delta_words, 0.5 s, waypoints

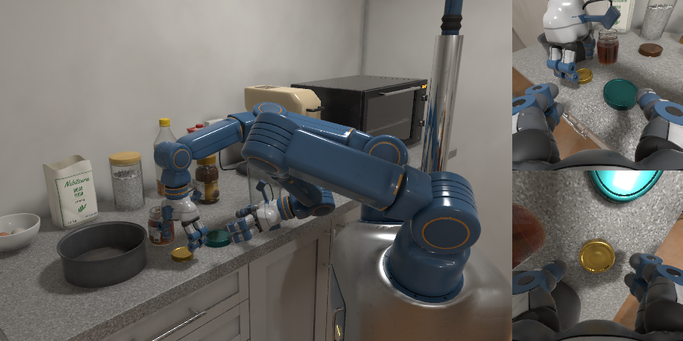R -198 498 984, 3 100 -1, 84 -3 -54, 75, tips 0 -50 116, 15 48 117, -15 48 117. L -51 467 1010, -93 34 12, 13 1 99, 94, tips 0 59 116, 15 -57 118, -15 -57 117. Camera 551, 0 31 95, 100 1 0

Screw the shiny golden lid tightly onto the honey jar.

R down 33 near 1 tipaway 0 close 26t500508500i500491500m500491500 L right 0 open 1t500500500i500500500m500500500
